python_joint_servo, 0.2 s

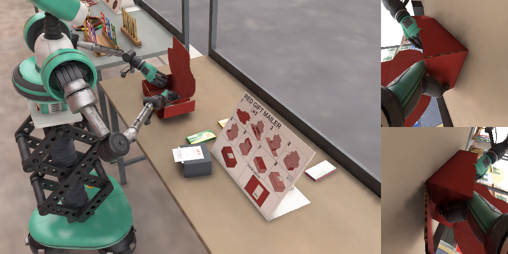R joints 20 43 -40 114 30 -31 -63, 525 -100 35, 86 -6 -51, 1 100 -10, 0, tips 18 40 124, 22 54 126, 3 49 125, -12 47 121, -27 47 108. L joints 40 53 -55 106 62 -28 -74, 545 120 37, 78 -3 -63, 10 99 6, 4, tips 14 -37 124, 21 -56 124, 4 -56 124, -12 -55 121, -27 -57 109. Torso joints 242. Base. Camera -134 -1527 1111, 36 71 -61, 89 -46 0
right.servo_j([0.347, 0.755, -0.694, 1.983, 0.528, -0.542, -1.099])
right.gripper.move(0.000)
right.move_thumb(0.018, 0.040, 0.124)
right.move_index(0.022, 0.054, 0.126)
right.move_middle(0.003, 0.049, 0.125)
right.move_ring(-0.012, 0.047, 0.121)
right.move_little(-0.027, 0.047, 0.108)
left.servo_j([0.692, 0.921, -0.957, 1.856, 1.086, -0.489, -1.299])
left.gripper.move(0.004)
left.move_thumb(0.014, -0.037, 0.124)
left.move_index(0.021, -0.056, 0.124)
left.move_middle(0.004, -0.056, 0.124)
left.move_ring(-0.012, -0.055, 0.121)
left.move_little(-0.027, -0.057, 0.109)
torso.move(0.242)
base.move(0.000, 0.000, 0.000)

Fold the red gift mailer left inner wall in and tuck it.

right.servo_j([0.354, 0.758, -0.713, 1.952, 0.544, -0.500, -1.126])
right.move_thumb(0.020, 0.074, 0.106)
right.move_index(0.019, 0.033, 0.116)
right.move_middle(0.005, 0.041, 0.120)
right.move_ring(-0.012, 0.043, 0.119)
left.servo_j([0.684, 0.910, -0.984, 1.812, 1.145, -0.432, -1.389])
left.gripper.move(0.000)
left.move_thumb(0.015, -0.055, 0.117)
left.move_index(0.021, -0.049, 0.121)
left.move_middle(0.004, -0.055, 0.123)
left.move_ring(-0.012, -0.054, 0.121)
